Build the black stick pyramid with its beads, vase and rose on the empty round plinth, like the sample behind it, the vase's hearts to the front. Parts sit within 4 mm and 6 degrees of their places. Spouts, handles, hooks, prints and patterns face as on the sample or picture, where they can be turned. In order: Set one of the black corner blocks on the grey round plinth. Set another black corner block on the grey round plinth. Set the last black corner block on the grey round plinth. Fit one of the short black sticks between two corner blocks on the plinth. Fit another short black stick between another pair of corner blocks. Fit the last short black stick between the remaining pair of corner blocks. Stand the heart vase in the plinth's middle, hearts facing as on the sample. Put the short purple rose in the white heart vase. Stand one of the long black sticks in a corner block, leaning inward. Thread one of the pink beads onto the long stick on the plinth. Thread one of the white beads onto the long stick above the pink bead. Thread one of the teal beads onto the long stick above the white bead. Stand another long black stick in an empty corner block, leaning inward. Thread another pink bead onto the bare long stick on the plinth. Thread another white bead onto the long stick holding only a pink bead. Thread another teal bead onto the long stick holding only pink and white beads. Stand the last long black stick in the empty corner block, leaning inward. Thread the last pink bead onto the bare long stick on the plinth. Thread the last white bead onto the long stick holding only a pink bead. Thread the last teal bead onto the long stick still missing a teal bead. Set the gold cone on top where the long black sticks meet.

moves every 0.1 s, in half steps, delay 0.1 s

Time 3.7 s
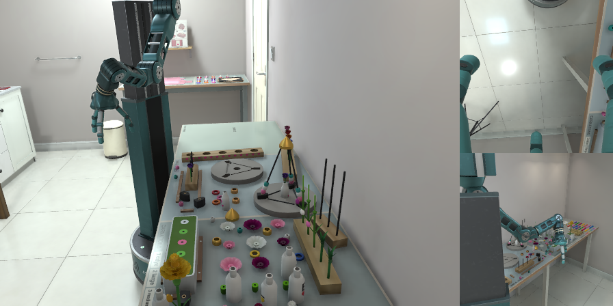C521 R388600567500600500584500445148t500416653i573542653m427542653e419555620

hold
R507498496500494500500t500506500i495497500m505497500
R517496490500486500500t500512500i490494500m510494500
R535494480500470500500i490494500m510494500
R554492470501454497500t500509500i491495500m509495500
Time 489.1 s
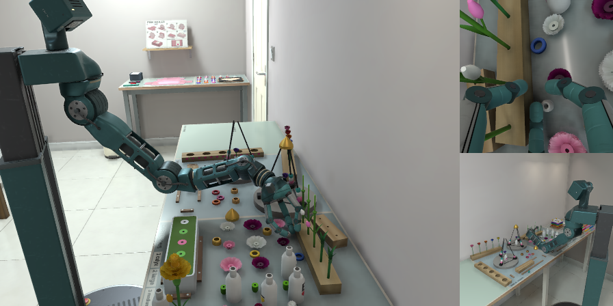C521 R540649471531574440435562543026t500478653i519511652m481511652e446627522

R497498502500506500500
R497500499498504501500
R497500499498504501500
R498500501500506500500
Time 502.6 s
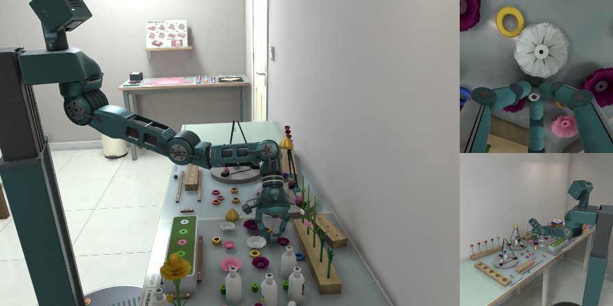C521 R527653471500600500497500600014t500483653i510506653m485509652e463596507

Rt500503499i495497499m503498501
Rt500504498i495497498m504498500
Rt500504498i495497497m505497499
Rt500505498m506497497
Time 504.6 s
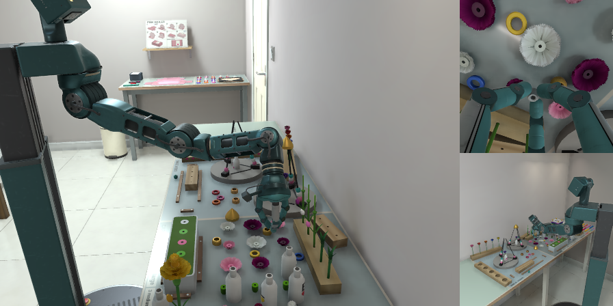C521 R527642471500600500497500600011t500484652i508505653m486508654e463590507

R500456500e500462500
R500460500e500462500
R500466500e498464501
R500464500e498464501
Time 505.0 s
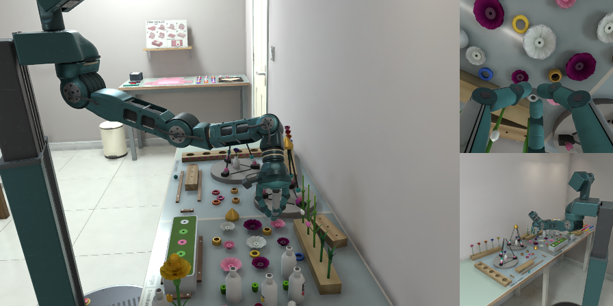C521 R527633471500600500497500600011t500484652i508505653m486508654e463582507

R498464501e498464501
R501460502e498460501
R501462502e501460502
R500462500e500462500
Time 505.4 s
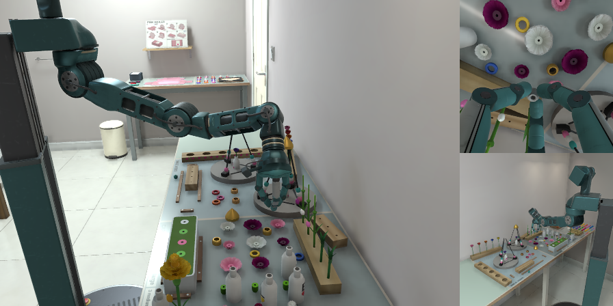C521 R527625471500600500497500600011t500484652i508505653m486508654e463574507

R500464500e498464501
R500462500e500464500
R500466500e500466500
R500468500e498468501
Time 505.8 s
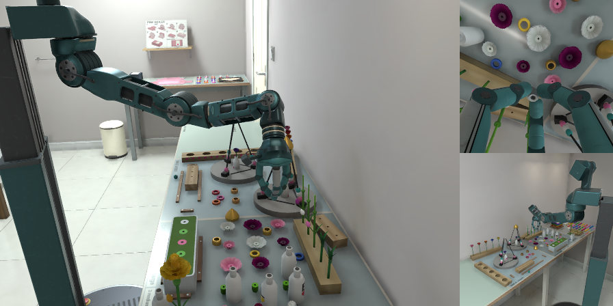C521 R527617471500600500497500600011t500484652i508505653m486508654e463565507

R500468500e498468501
R500466500e498466501
R500464500e498464501
R498464501e498464501
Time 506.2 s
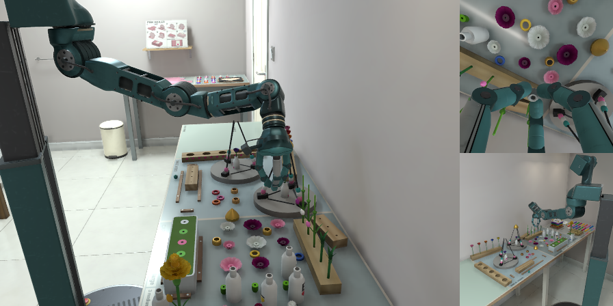C521 R527609471500600500497500600011t500484652i508505653m486508654e463558507

R498462501e498462501
R500460500e500460500
R502462499e500462500
R500464500e500466500
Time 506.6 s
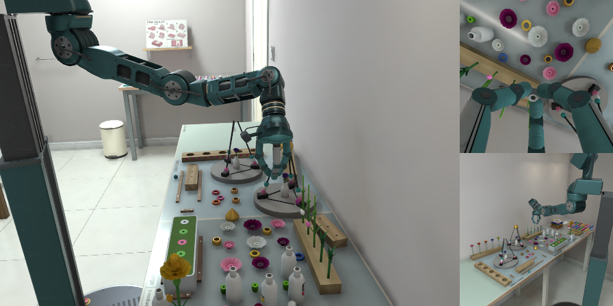C521 R527601471500600500497500600011t500484652i508505653m486508654e463550507

R500464500e498466501
R500464500e500464500
R500466500e500464500
R500466500e498464501
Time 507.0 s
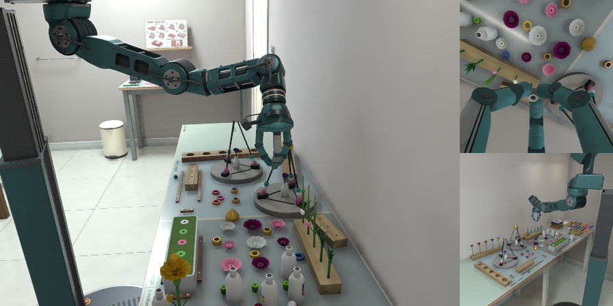C521 R527593471500600500497500600011t500484652i508505653m486508654e463542507

R500464500e498464501
R498464501e498464501
R498466501e498462501
R500474500e498462501
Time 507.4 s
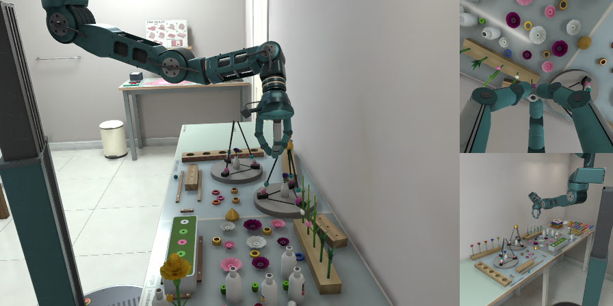C521 R527586471500600500497500600011t500484652i508505653m486508654e463534507

R500482500e500474500
R500490500e500488500
hold
hold
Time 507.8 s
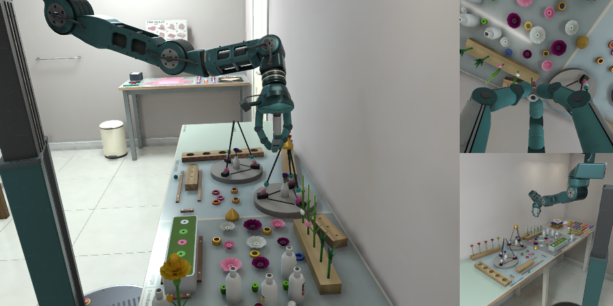C521 R527583471500600500497500600011t500484652i508505653m486508654e463528507

R502498503
R502498515498496501500
R502500531500490504500
R504502560500480509500
R506502584500472512500
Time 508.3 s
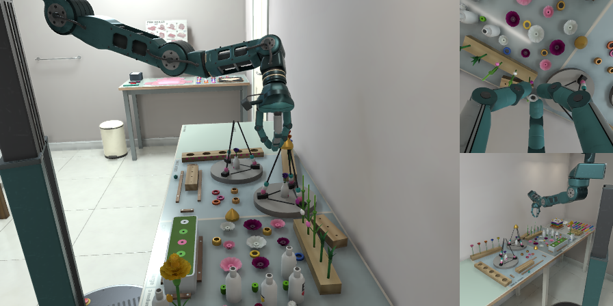C521 R527583474498600500494500600011t500484652i508505653m486508654e463529509

R505504598500468512500
R502502602500468512500
R498502602500466512500
R495502601500466512500
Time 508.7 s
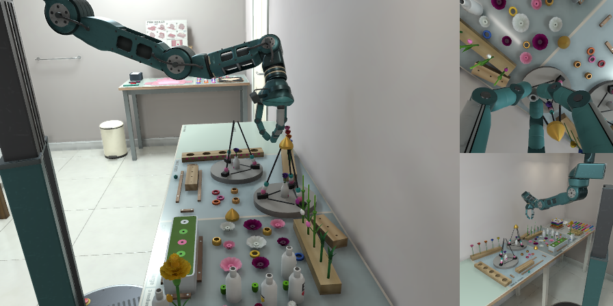C521 R528583494490599498471499596011t500484652i508505653m486508654e464534520

R492502601500466512500
R493500602500466512500
R491502602501466511500
R488502601500466509500
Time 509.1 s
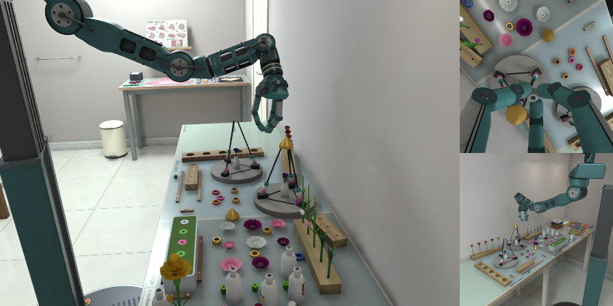C521 R527583516482598494448496585011t500484652i508505653m486508654e463538532

R486500602500466509500
R483498601500466509500
R481498600502466508500
R478498600501464506500
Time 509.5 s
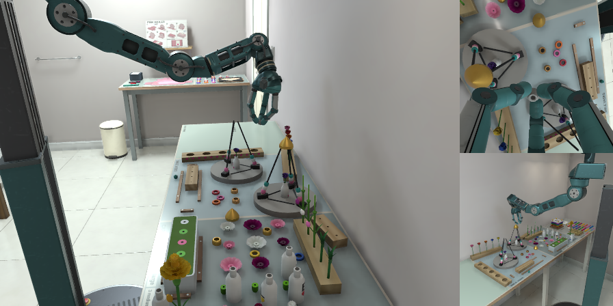C521 R524584538478597489428492569011t500484652i508505653m486508654e460540544

R476498596499464507500
R476500596499466507500
R474498597501466506500
R472496598501466506500
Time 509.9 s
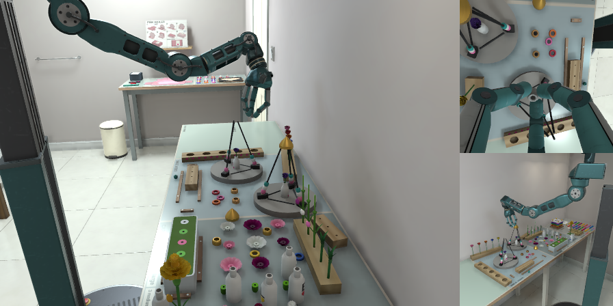C521 R518583560477596482413487547011t500484652i508505653m486508654e456541556

R470496597501464506500
R469498596503464505500
R467508585503466505500
R470518569500470504500
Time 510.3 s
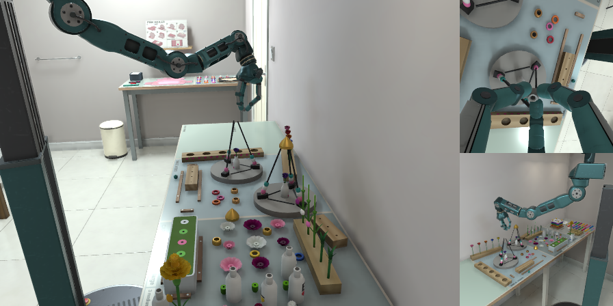C521 R512583581478595477404483522011t500484652i508505653m486508654e452540567

R478522542499478503500
R487518521501486502500
R496510505501492502500
R500504500
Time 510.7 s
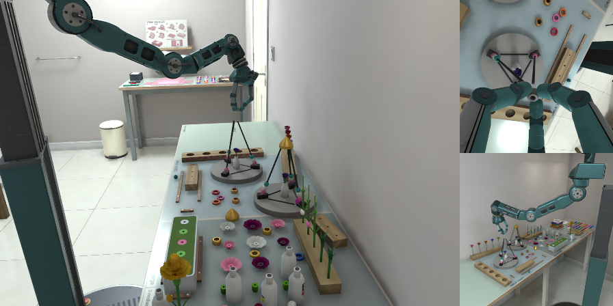C521 R507587591480594473402481505011t500484652i508505653m486508654e447542571

hold
hold
R496512500502504499500
R492524498501508497500
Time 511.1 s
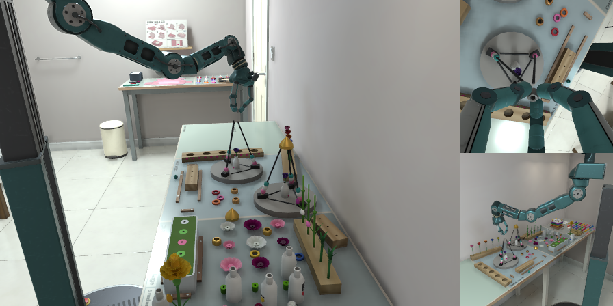C521 R507587591480594473402480503011t500484652i508505653m486508654e447542571

R489534497498508497500
R490534499498508497500
R492526498
R496516497
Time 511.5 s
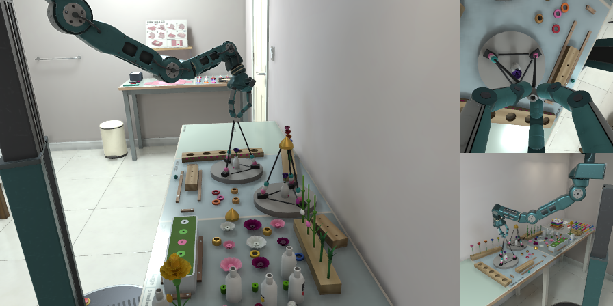C521 R505594591481594473402482509011t500484652i508505653m486508654e445546571

R498510497
R498508497
R498508497
R498508497
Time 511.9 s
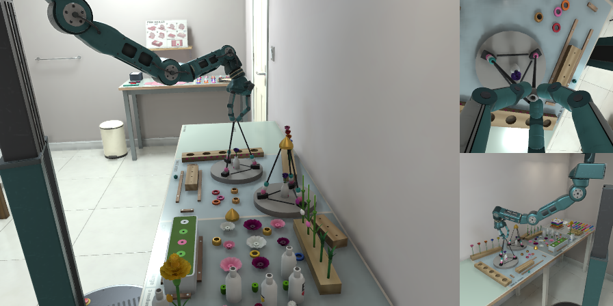C521 R504597591481594473402483510011t500484652i508505653m486508654e444547570

R497516495
R496524493502500499500
R492530491509500495500
R491530489516500491500
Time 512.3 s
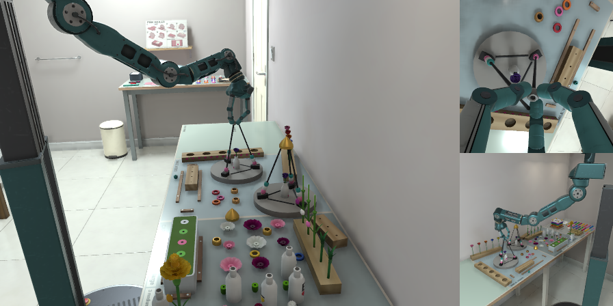C521 R504600589481595474402483509011t500484652i508505653m486508654e443549569

R490530487521498488500
R492530486521498488500
R492530486521498488500
R491530489521496488500
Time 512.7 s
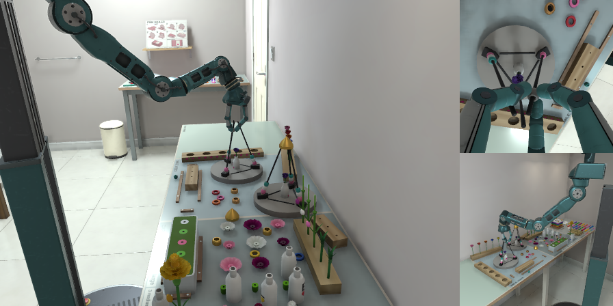C521 R502607587489599487401490507011t500484653i508505652m486508654e436561561

R491530489521496488500
R491532489521498488500
R492532486521498488500
R492534486521498488500
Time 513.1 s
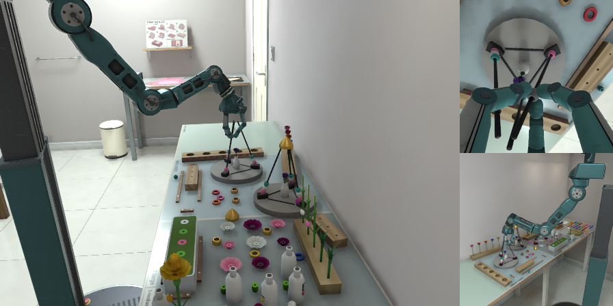C521 R501613585498600503400498503011t500484653i508504652m485509654e428570553

R489540485519498489500
R488548484516498491500t500499500i503502501m500500499
R489548485t500496502m496502501
R491542489t500494502m495503501
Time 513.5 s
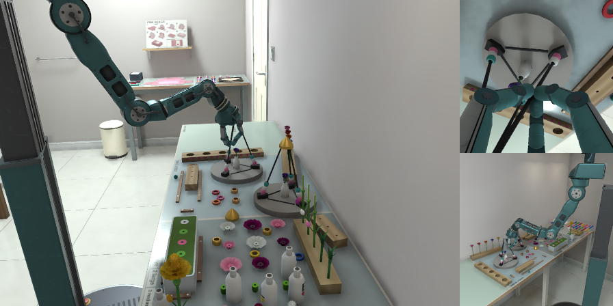C521 R499622582506598517400506502004t500487651i505503651m489506652e419577545

R496526493t500498501m498501501
hold
hold
Rt500501500
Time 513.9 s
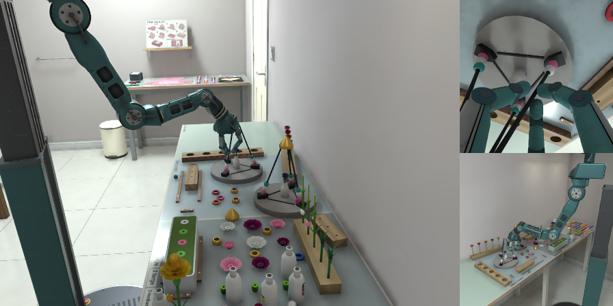C521 R498628581506598517400506502013t500483653i509505652m485508653e416578544

R500500500i505503500
Rt500498499i507504500m498501499
hold
Rt500498500
hold
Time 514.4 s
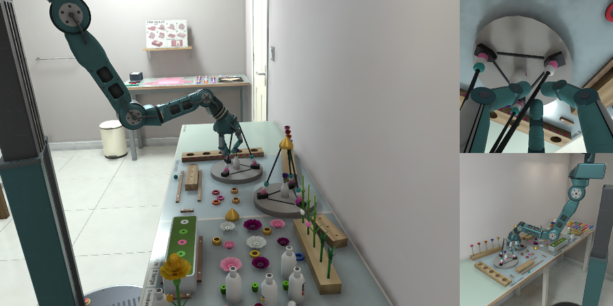C521 R498628581506598517400506502018t500482652i514508652m485509652e416578544

hold
R498494497t500496500i504502500m496502500
R495488491
R492478486
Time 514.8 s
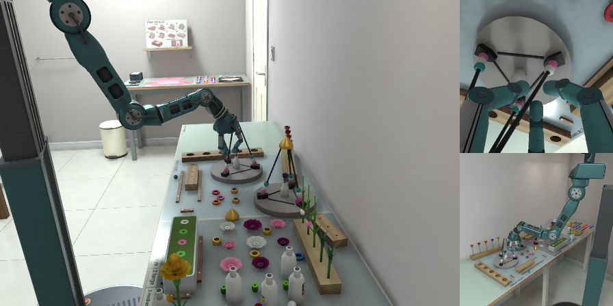C521 R497627580506598517400506502023t500480653i517510652m483510652e416578543

R487472482500502500500
R472480486497514504500
R455494493497526506500
R440510504495532507500
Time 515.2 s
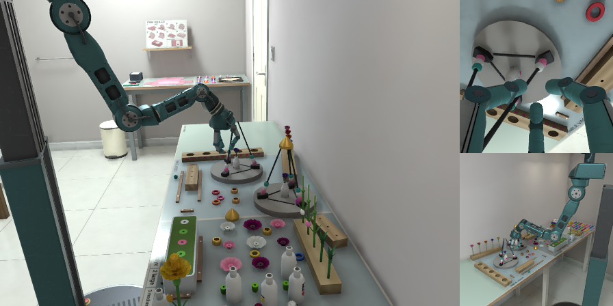C521 R493622577506599516401505509028t500477653i519511652m480511652e414579542

R430524510495536507500
R426530512495538507500
R428530511495536507500
R429530512495536507500
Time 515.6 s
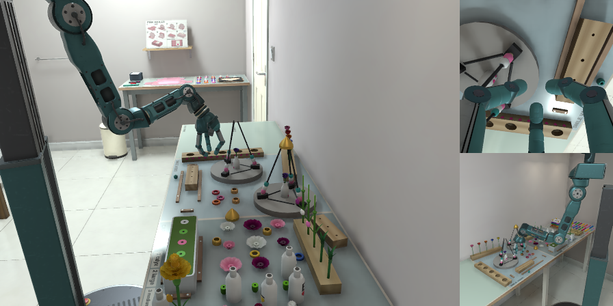C521 R477627579505599511406501535028t500477653i519511652m480511652e405582542

R427530513494536506500
R426530512494536506500
R425532510494536506500
R426530512496536505500
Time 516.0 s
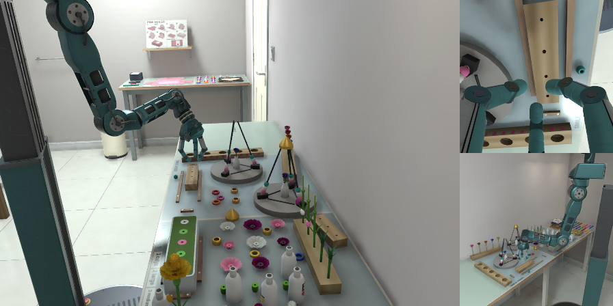C521 R461634581503600506420499559028t500477653i519511652m480511652e399583542

R426528512496538505500
R429530508494536506500
R438530507496534505500
R457526506497526504500
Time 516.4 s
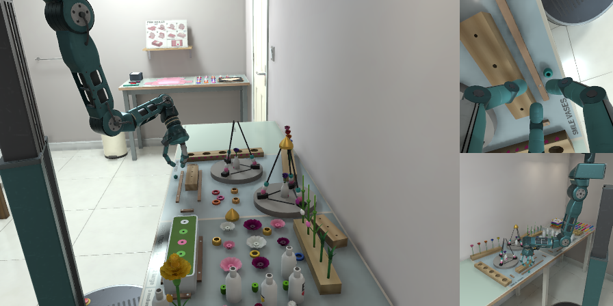C521 R445641583502600501439500579028t500477653i519511652m480511652e396583542

R479520503497516504500
R494512501
hold
R500500500
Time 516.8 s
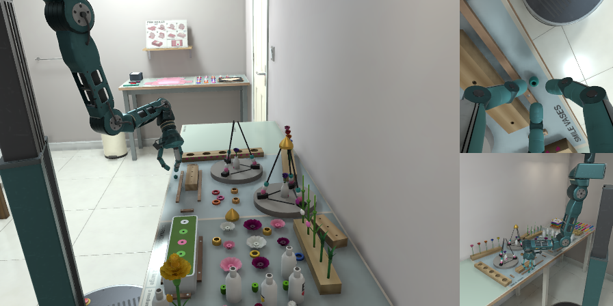C521 R441644584500600500447500585028t500477653i519511652m480511652e395583544

hold
hold
R499504498500502500500
R497512499
R497528499
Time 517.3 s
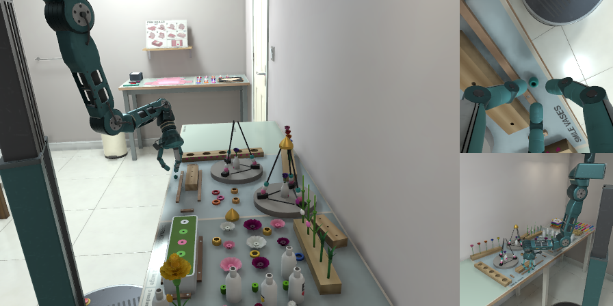C521 R441645584500600500448500585028t500477653i519511652m480511652e395583544

R499542498
R500538500
R500526500
R500512500
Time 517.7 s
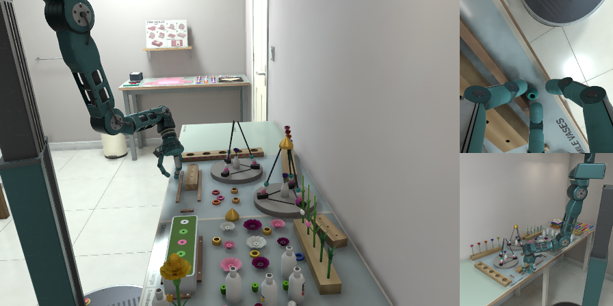C521 R441653583500600500448500585028t500477653i519511652m480511652e396583544

hold
hold
R503500501t500502500i498499500m501499500
Rt500504499i496498499m504498499
Rt500513495i485491493m515492493
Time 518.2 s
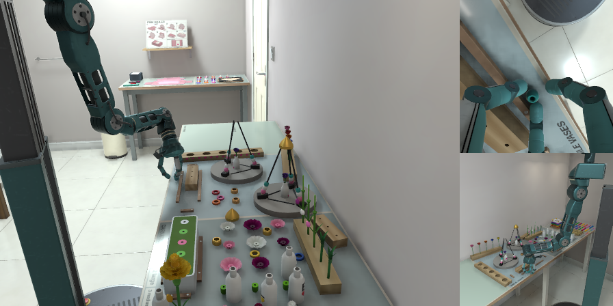C521 R441654583500600500448500585027t500478653i519511652m481511652e396583545

Rt500501500i499500500m500500501
Rt500508497i491495496m509495496
Rt500495502i506504503m495503503
R502500499
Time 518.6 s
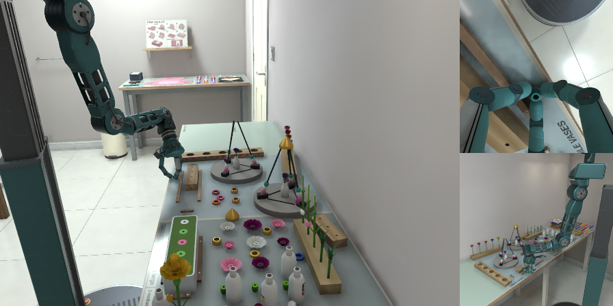C521 R441654583500600500448500585013t500485651i512507650m487508650e396583545

Rt500494502i507504503m495503503
Rt500497501i503502501
Rt500499500m499500500
Rt500501500i499500500
Rt500501500
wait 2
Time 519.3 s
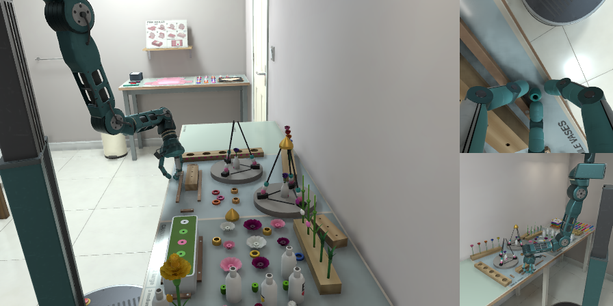C521 R441654583500600500448500585024t500480653i518510652m482510652e396583545

R496500500
R493500499
hold
hold
hold
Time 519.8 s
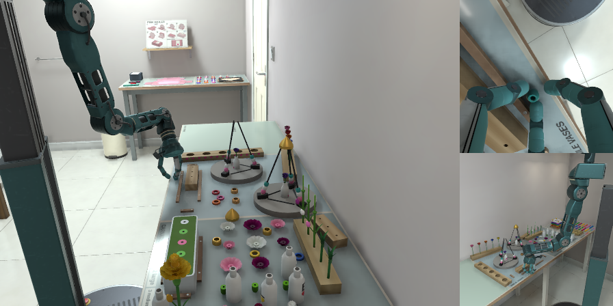C521 R440654583500600500448500585023t500480653i517510652m482510652e396583544

Rt500504500i491495500m504498500
hold
hold
Ri494496499
Rt500501500i495497499m502499500
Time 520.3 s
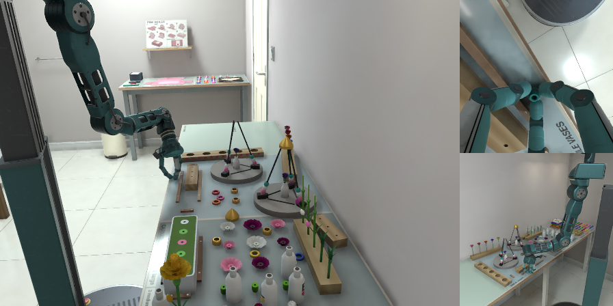C521 R440654583500600500448500585014t500483653i510506653m485509652e396583544

Rt500502500i494497499m503498500
Rt500503499i495497498m504498499
Rt500504498i496498497m505497498
Rt500505497i497498496m506497497
